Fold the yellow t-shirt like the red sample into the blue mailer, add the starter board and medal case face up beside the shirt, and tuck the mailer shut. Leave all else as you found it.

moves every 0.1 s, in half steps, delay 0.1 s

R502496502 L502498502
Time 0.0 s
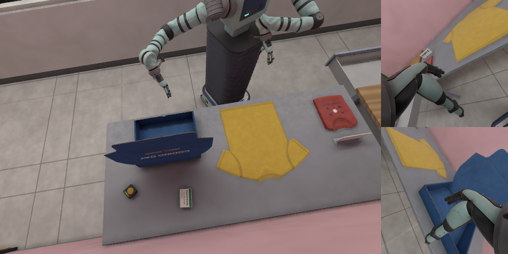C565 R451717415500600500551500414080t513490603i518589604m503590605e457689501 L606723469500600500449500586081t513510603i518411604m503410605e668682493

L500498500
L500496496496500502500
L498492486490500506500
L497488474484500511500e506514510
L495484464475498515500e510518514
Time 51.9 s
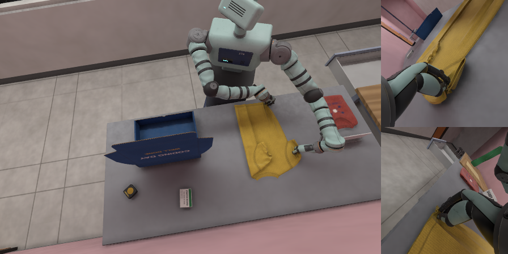C565 R612765410501600500600499506001t513534603i517548605m503548604e517706406 L640765326499600500600501499000t512454599i521462602m502452604e660722396

hold
Li496508495m501510495
hold
Lt504486491i496510494
Li499513493m502510496
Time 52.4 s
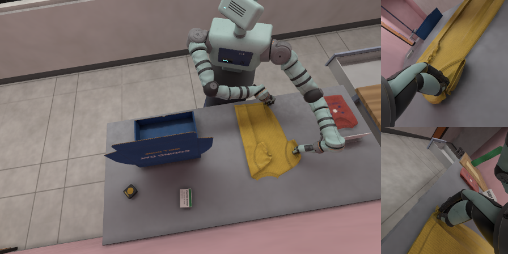C565 R612765410501600500600499506001t513534603i517547605m503548604e517706406 L640765326499600500600501499000t510453599i517460603m502452604e660722396

Lm502511496
hold
Li499508495
hold
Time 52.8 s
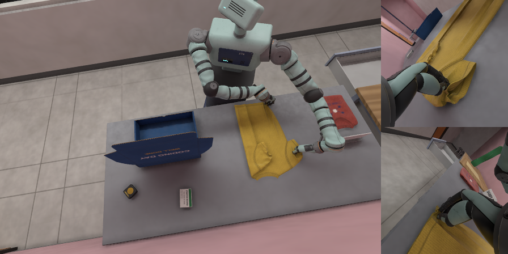C565 R612765410501600500600499506001t513534603i517547605m503548604e517706406 L640765326499600500600501499000t512452598i517464601m503454604e660722396

hold
Li499508496
hold
L498492502
R498498502500500498500 L498486502500500498500
R498494502 L496480504
R498492504i499480491 L492474504500498496500
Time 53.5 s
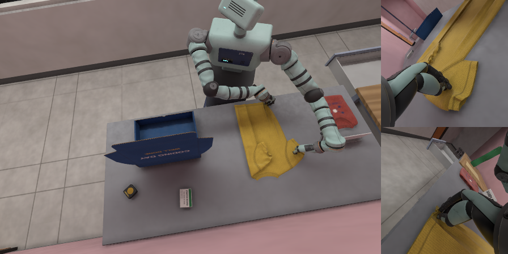C565 R612765410502600501600498506001t513535603i518548605m503548604e516706406 L640764326500600500600500499000t511451598i517464601m503454604e660721396

R500494504498500498500t503525487 L494480504
hold
Ri499480490m501491496 L498494502t504491494i499507496m501507496
R498496502 Lt502498500i500502498m501505498
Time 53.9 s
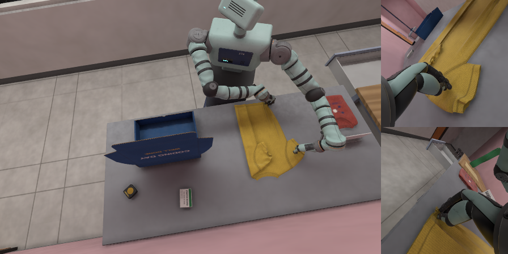C565 R612764410503600500600497506000t513534603i517547605m503548604e516706406 L639761326502600500600498500000t511451598i517464601m503454604e661720396

Lt501505504i501496500m501502499
Rt503526486 Lt500512507i501492502m501500500
Lt500512506i502493502
L500494506500498500500t499519506i502489504m500495501
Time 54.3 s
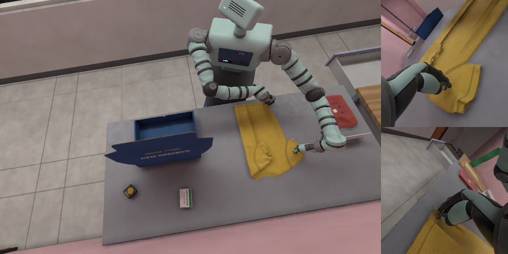C565 R612764410503600500600497506000t514534603i519547605m504548605e516706406 L639761326502600500600498500000t512452600i518460601m503453605e661720396

L500494508500496500500t499527506i502479504m500486501
L500494508500496500500t498537505i502473503m500481501
L500494510500496500500t500528502i502478501m501486499
L500494510500496502500t501517499i499488500m501490499
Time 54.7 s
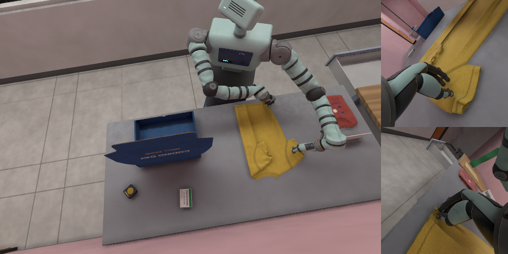C565 R612764410503600500600497506000t514535603i519547605m504548605e516706406 L639760327502600500600498503028t510479606i521439605m503438606e662720397

L502496508500496502500i498495500
L502498508500496500500
L500498508500496500500
L500498508500496500500i499500500
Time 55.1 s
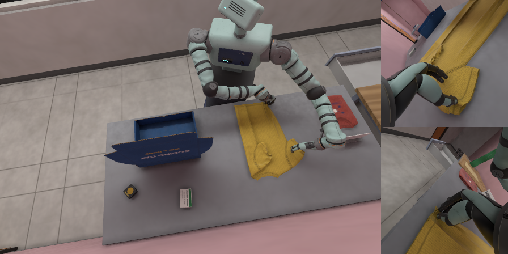C565 R612764410503600500600497506000t514535603i519547605m504548605e516706406 L640760329501600500600499506046t511490605i519431605m504432605e664720399

L500500508500496502500t501500500
L500502508500496502500i499501500
L502504508500496500500
L500504508
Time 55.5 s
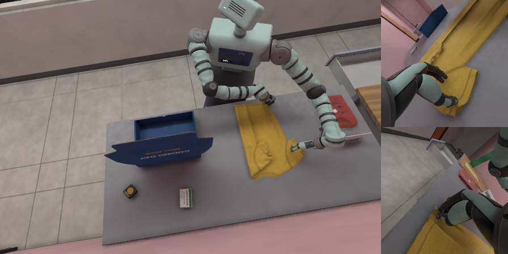C565 R612764410503600500600497506000t514535603i519547605m504548605e516706406 L640761330500600500600500509046t512490605i518431605m504432605e665721401

L498502504
L498502502
L500504502
L500506504
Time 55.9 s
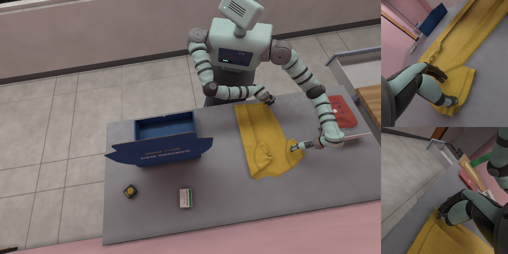C565 R612764410503600500600497506000t514535603i519547605m504548605e516706406 L640763330500600500600500510046t512490605i518432605m504432605e665722402

L498504504
L498502502
L498502502
hold
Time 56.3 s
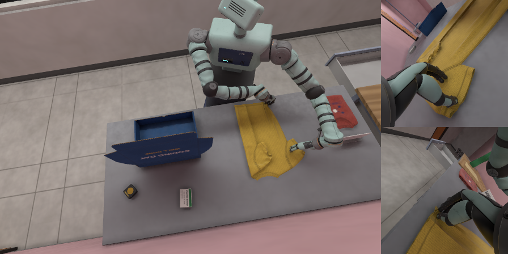C565 R612764410503600500600497506000t514535603i519547605m504548605e516706406 L640765330500600500600500510046t512490605i518432605m504432605e665723402

L500500504
hold
Lt501499499m500499500
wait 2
Lt501497500i500502500m500501500
Lt501492500i500506500m500503500
Lt501487499i500509499m500505499
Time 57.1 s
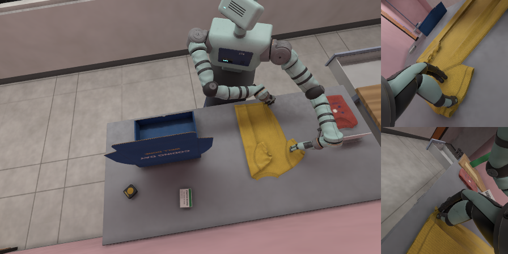C565 R612764410503600500600497506000t514535603i519547605m504548605e516706406 L640765330500600500600500510045t513489604i518432605m504432605e665723402

Lt501486498i500510499m500505499
L498500502t500488498i499509499m500506500
Lt500495499i500505499
L496498502t500499501i500503500
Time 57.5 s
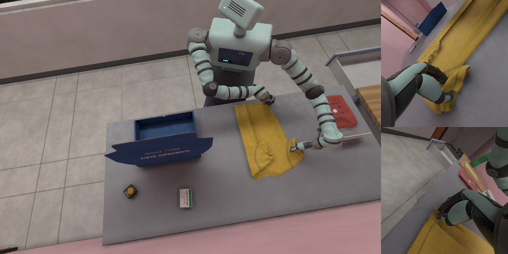C565 R612764410503600500600497506000t514535603i519547605m504548605e516706406 L640765330500600500600500510024t514476603i518441605m504437604e664723402

L496498502t500502501m500502500
L496498502t500502501
L494498502t499504501i500498501m500500501
L494498502t499505501m500501501
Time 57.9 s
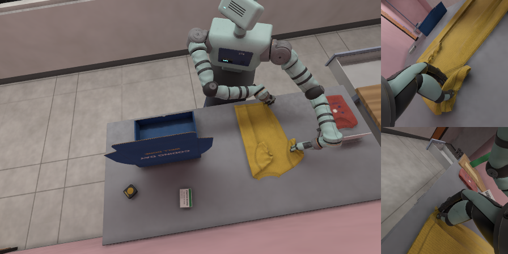C565 R612764410503600500600497506000t514535603i519547605m504548605e516706406 L639765330500600500600500510020t513475603i518444604m504441604e664723402

L494498502t499505501i500497501
L494498502t500502500i500499500m500499500
L494500502t500495500i500503500m500501500
L494500502t501489498i500506499m500502500
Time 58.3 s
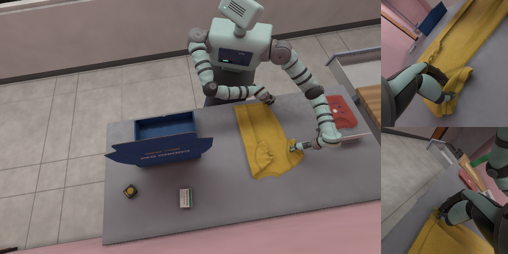C565 R612764410503600500600497506000t514535603i519547605m504548605e516706406 L638765330500600500600500510025t513479604i518442605m504442605e664724402

L494498502t501486497i500508498m500503499
L494498502t501488497i500507498m500503499
L494498502i500505499m500503500
L494498502t500496499m500503500
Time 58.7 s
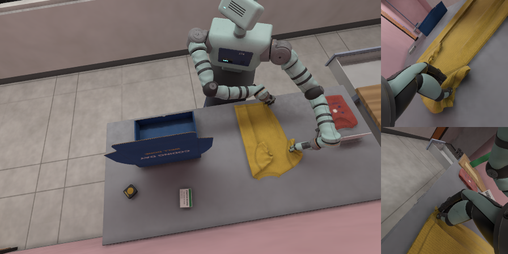C565 R612764410503600500600497506000t514535603i519547605m504548605e516706406 L637765330500600500600500510008t514467602i518450603m504445604e664724401

L494496504t500497499i499503499
L494496504t500496499i499503499m500502500
L494498502i500504499m500502500
L492498502
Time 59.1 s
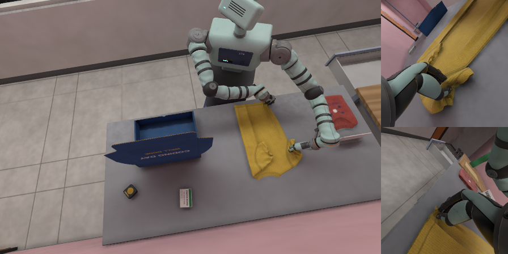C565 R612764410503600500600497506000t514535603i519547605m504548605e516706406 L636765330500600500600500510003t514465602i517451603m504448604e664724401

L494496502t500495499
L496496502i500504499m500501500
hold
Lt500494498i499505499m500502500
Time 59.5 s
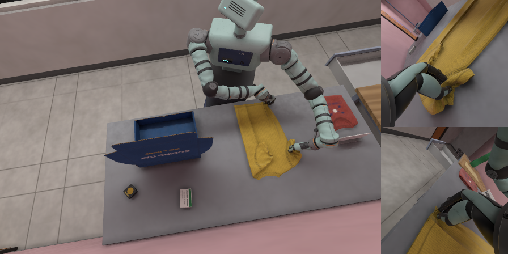C565 R612764410503600500600497506000t514535603i519547605m504548605e516706406 L635765330500600500600500510002t514465602i518451604m504450604e663724401

Li499506499
hold
Lt500493497i500506498m500502499
Lm500503499
L498496502
L498492502i500506498
R498494502500500498500 L498484502498500498500
R498492504 L496478502500500496500
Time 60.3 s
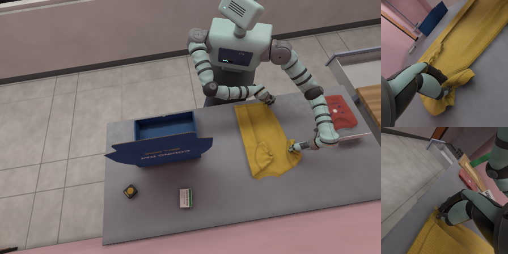C565 R612764410503600500600497506000t514535603i519547605m504548605e516706406 L635764330500600500600500510001t514465602i518452604m504452604e663724401

R498492504500500498500 L494476504500500496500
R496492502500500496500 L490472504500500496500i499506498
R496490502 L490472502500500496500
R496490502500500496500 L488472500
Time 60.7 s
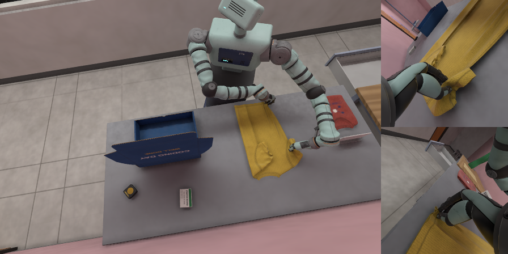C565 R612763410505600500600495506000t514535603i519547605m504548605e515706405 L634760330504600500599496510001t514465602i518452605m504452604e664722401

R494492502500500496500 L486474502500500496500
R494490502500500496500e492492496 L486474502500500494500
R494490502500500494500e492486494 L484474501500500494500
R492490502500500494500e490486496 L478474501500500494500
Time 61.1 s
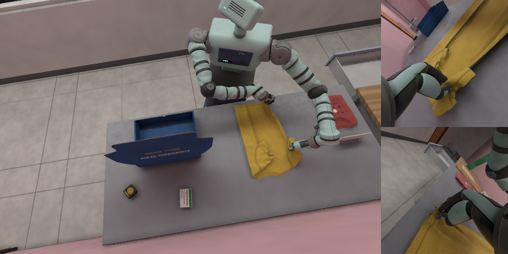C565 R611761410508600500599492506000t514535603i519547605m504548605e513706405 L631755329507600501599493510001t513466602i518452605m504452604e665719399

R492490502500500494500e490490496 L476474499500500492500
R492490504500500494500e488498498 L476476499500500492500
R492492502500500494500 L474480501500500494500
R492492502500498494500 L472480501500500494500
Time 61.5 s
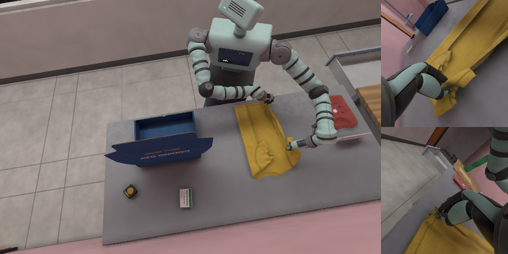C565 R610760410513599501599487506000t514535603i519547605m504548605e510704404 L627750329513599501599487510001t513466602i518452605m504452604e664716397

R490492504500498494500 L472482499502500492500
R490492502500498492500 L470482499500500492500
R490492502500498490500 L468484499500500492500
R488494502500500492500 L468488499500500492500
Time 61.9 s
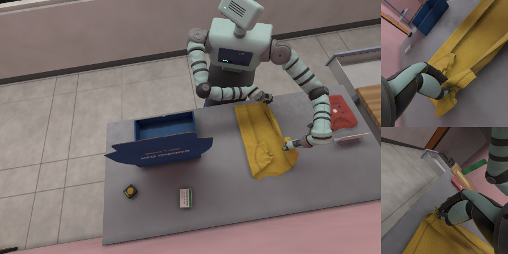C565 R608759410518598501598481507000t514535603i519547605m504548605e506705404 L620747328519598502598481509001t513466602i518452605m504452604e662714393

R488496500500500492500 L468490499500500492500
R490496502502498492500 L468492501500500492500
R490496504500498490500 L468496501500500492500
R488498504500500490500 L466502499500500490500
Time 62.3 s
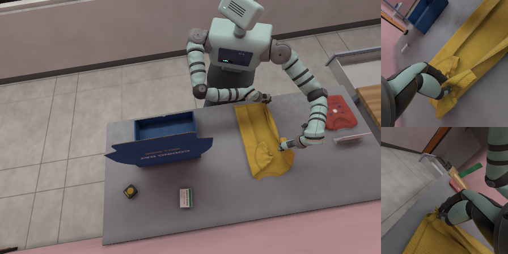C565 R606758409525597502597475508000t514535603i519547605m504548605e502708404 L614746327525597503596475509001t513466602i518452604m504452604e658712389

R488500504500500490500 L466506499500500488500
R488500502500500490500 L466508501500500488500
R488500504500500490500m500491495 L466510501500500490500
R488502502500500492500 L468512501500500490500
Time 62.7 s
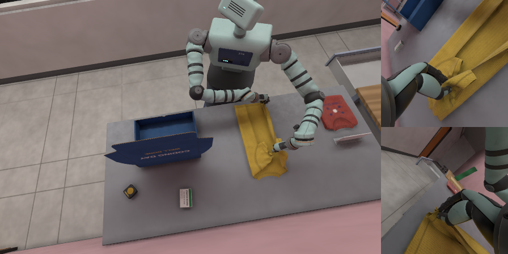C565 R604758409532595502594468508000t514535603i519547605m504548605e497712405 L607748327533594503594466509001t513466602i518452604m504452604e653712385

R490502502500500492500 L472514501500500490500
R490502504500500492500 L472516499500500492500
R490502504500500492500 L474518499500500492500
R490504504500500492500 L474518501500500492500
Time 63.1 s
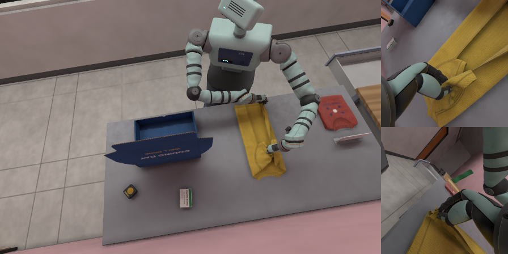C565 R602759409538593503592462508000t514535603i519547605m504548605e493715407 L601752326540592504591460509001t513466602i518452604m504452604e647714382

R490504504500500494500 L476518501500500492500
R490504502502500494500 L480518501500500492500e470516493
R492504502 L482516501
R494502504500500496500 L488512502498500496500
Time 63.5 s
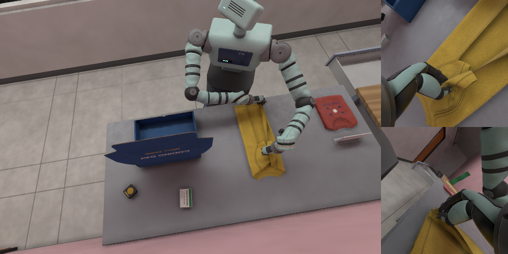C565 R600761409542591504590458507000t514535603i519547605m504548605e490717408 L596757326545589505589455509001t513466602i518452604m504452604e642716380

L492506502
L496500504500500498500
R500498504
hold
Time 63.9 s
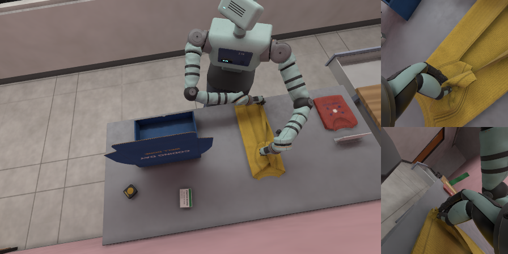C565 R600761409544590504590456507000t514535603i519547605m504548605e489717408 L595759326547588505588453509001t513466602i518452604m504452604e640717380

hold
hold
hold
R498496506
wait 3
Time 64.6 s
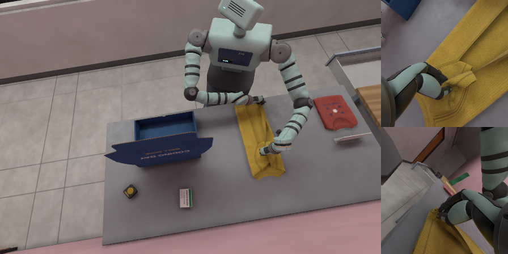C565 R600761409544590504590456507000t514535603i519547605m504548605e489717408 L595759326547588505588453509001t513466602i518452604m504452604e640717380

R500496504500500506500t502522489i498483492m500493497 L500494502500500506500t500494498i500504498m500499500
R500494504498500510500t500505497i499497497m500503499 L500492502498500510500t500506501i500494500m500492501
R502492504498500512500t499485502i500512500m500513501 L500492502498500512500t499519502i500484501m500484502
R500492504500500514500t500478502i502517500m500514501 L500492502500500514500t499523502i500481501m500483501
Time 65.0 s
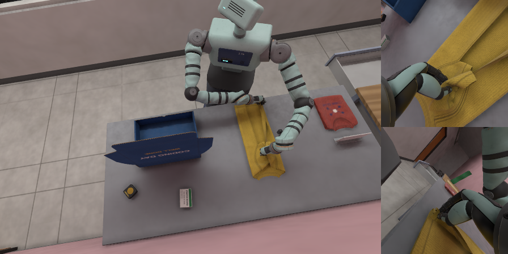C565 R600761409539592503592461508001t513535603i516549605m504550605e490716408 L595758326542591504590458509006t513467603i518450604m504448604e641718381

R500492504500500514500t500475501i501519500m500516500 L500492502500500514500i500485501
R500492502498500512500t500486500i500510500m500509500 L500492502498500512500t500510500m500494500
R500492502498500512500t500495500m500504500 L500494504498500512500
R500492504500500514500 L498494504500500514500
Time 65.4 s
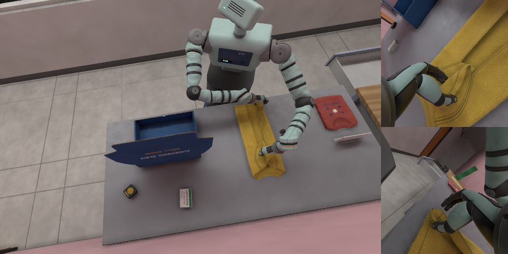C565 R600760409530596502595470508041t513512604i518566605m504566605e493712406 L595758325533594503594467509043t512488604i518433606m504433605e643719382

R500494504500500514500 L498492502500500514500
R500494502500500512500 L500492502498500512500
R500494502498500512500 L500492504498500512500
R500494504498500514500 L500492504500500512500
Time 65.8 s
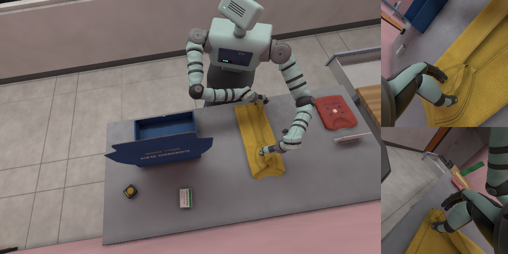C565 R600760409520598502598480508040t513512605i518566605m504566605e497707404 L595757325523597502597477510044t513489604i518432606m504433605e645720384

R500492504500500514500 L500494502500500514500
R500492504500500512500 L500494502498500512500
L498496502500500506500
L498496502500500502500
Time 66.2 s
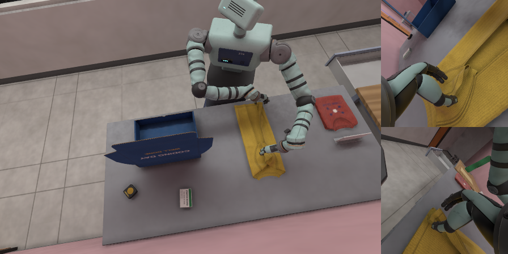C565 R600759409511599501599489508040t513513605i518566605m504566605e501701402 L595756325515599501598485510044t513489604i518432606m504433605e647722386

hold
hold
R500498502500500504500 L500496502500500504500
R502498502500500508500 L502498502500500508500
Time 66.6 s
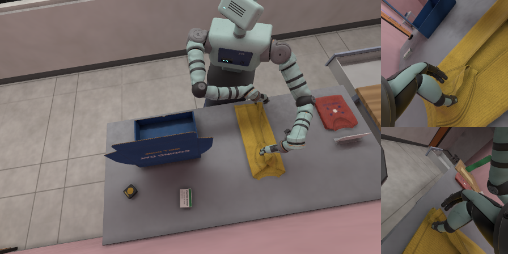C565 R599759409510599501599490508040t513513605i518566605m504566605e501701402 L594756325514599501599486510044t513489604i518432606m504433605e647722386

R502496502498500510500 L504498502498500512500
R502496504498500514500 L506498502497500516500
R502498504499500516500 L504500502497500520500
R502498504499500518500 L504500502497500522500
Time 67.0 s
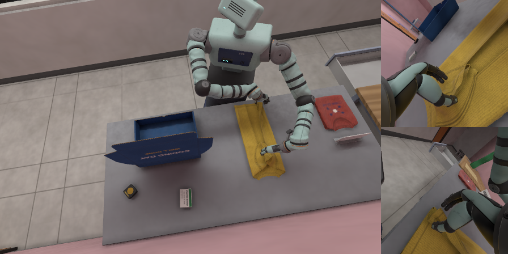C565 R600759410501600500600499508040t513513605i518566605m504566605e505697402 L595757325503600500599497510044t513489604i518432606m504433605e648724388

R502498504497500518500 L504500502497500520500
R500498502497500518500 L502500502499500520500
R500498502497500516500 L498500502499500520500
R498500502497500516500 L498500504497500518500
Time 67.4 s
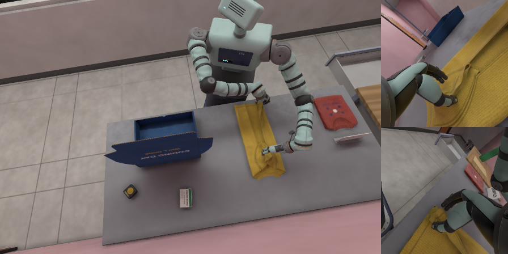C565 R600759410487599499599513508040t513513605i518566605m504566605e512692402 L595757325487599499599513510044t513489604i518432606m504433605e649728392

R496502504497500516500 L496500502497500516500
R496500502500500514500 L496500502497500516500
R496500502500500514500e518500505 L492500502497500516500
R494498502498500512500 L490498502498500514500
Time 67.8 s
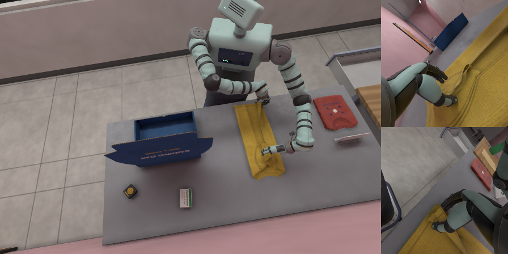C565 R599760409476597498597524508040t513513605i518566605m504566605e517689403 L594758325475597497596526509044t513489604i518432606m504433605e649731394

R490498502498500510500 L488496502500500510500
R488498502500500508500 L484496501500500508500
R488498500500500506500 L482496499500500508500
R486498500500500506500e496504500 L480498499500500508500
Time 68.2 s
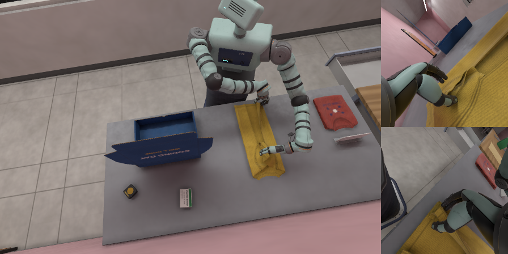C565 R597760409469595497595531508040t513513605i518566605m504566605e519688403 L591758325467594497594533509044t513489604i518432606m504433605e647734395

R484498501e492510498 L478498501498500506500
R484498501500500504500e488512498 L480496499498500504500
R484498501e488508498 L480496499
R484496501e486502498 L478496499
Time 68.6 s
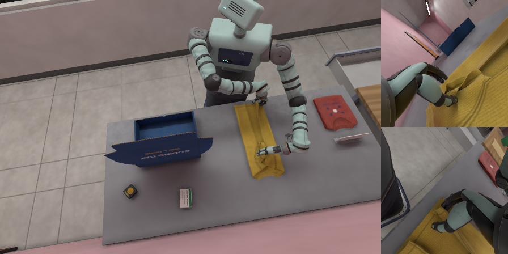C565 R594760409466594497594534508040t513513605i518566605m504566605e518689403 L587758324463593496592537509044t513489604i518432606m504433605e644735394

R484498501 L476496499
R484498501 L476498499
R484498501 L478498499
R482498499 L478496499
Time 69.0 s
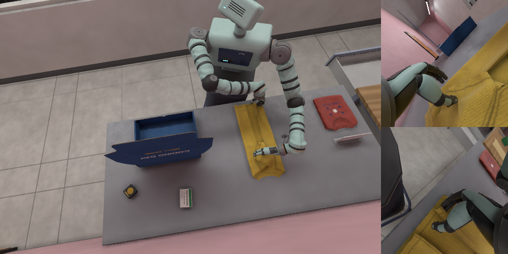C565 R590760409466594497594534508040t513513605i518566605m504566605e515689402 L582759323463593497592537509044t513489604i518432606m504433605e641735393

R482498501 L476496499
R484498501 L476498499
R484498501 L478498497
R484498501 L478498497
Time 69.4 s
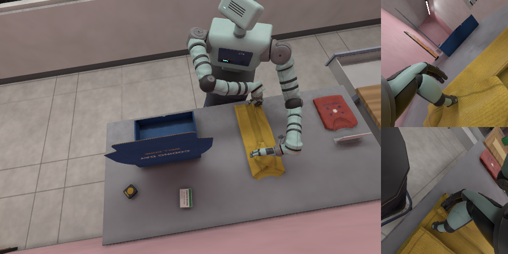C565 R587761408466594497594534508040t513513605i518566605m504566605e511688402 L577759322463593497592537509044t513489604i518432606m504433605e638735391

R484498501 L478498499
R482498501500500498500 L480498499
R482498501 L482496497500500498500
R482498499500500498500 L482496497500500496500
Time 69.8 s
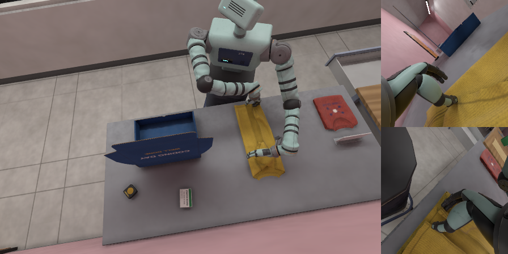C565 R583761408467594497594533508040t513513605i518566605m504566605e508688401 L573759321463593497593537509044t513489604i518432606m504433605e635735390

R484498501500500496500 L482496499
R484496501500500496500 L482496501500498496500
R482494501500502494500 L480494499500496492500
R482490501500502490500 L480488499500494490500
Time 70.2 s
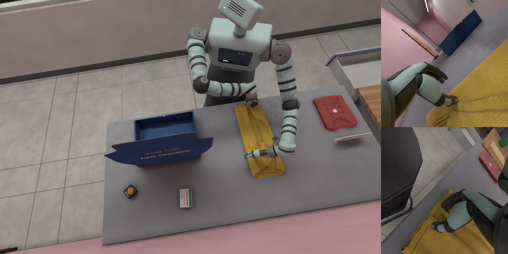C565 R580761408469595498595531508040t513513605i518566605m504566605e503689401 L569759320466594497594534510044t513489604i518432606m504433605e633735388

R482480501500502486500 L480480501500490486500
R482472501501504484500 L482470503502488486500
R482466501500504486500 L482466503502490486500
R484466501500502488500 L484466503502492488500
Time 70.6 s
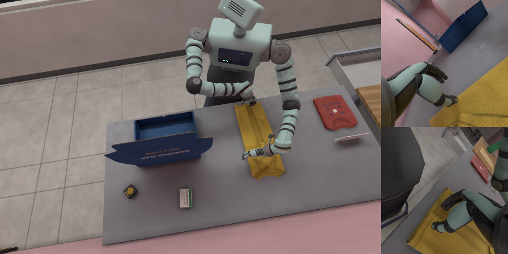C565 R577756407480598498598520506040t513513605i518566605m504566605e494689401 L565755320476597496595524517044t513489604i518432606m504433605e633732386

R488472502500500492500 L488470504500494490500
R492478502502502494500 L492476504500496492500
R496486502 L496486502
R498494502500500498500
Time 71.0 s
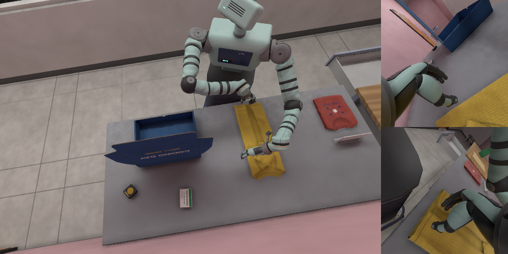C565 R575751407486599499599514504040t513513605i518566605m504566605e488688401 L563750320483599496596517521044t513489604i518432606m504433605e632728384

hold
L498496504
hold
hold
L500496502 B499501504
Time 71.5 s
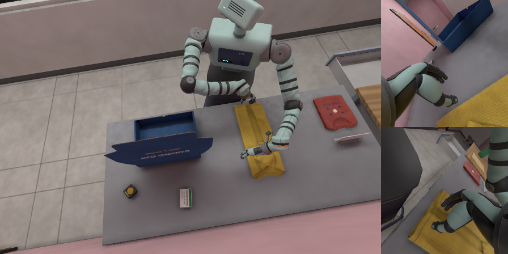C565 R575751407486599499599514505040t513513605i518566605m504566605e487688401 L563750320483598496596517521044t513489604i518432606m504433605e632728383

B498502516
B496504532
B493506546
B491508557
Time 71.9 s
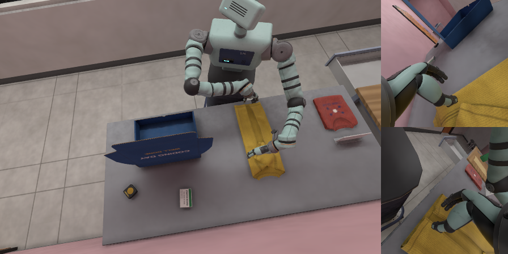C565 R581751409487599498598513511040t513513605i518566605m504566605e492688398 L575750321484599495595517528044t513489604i518432606m504433605e638728388

B491508565
B491508568
B491508565
B492508557
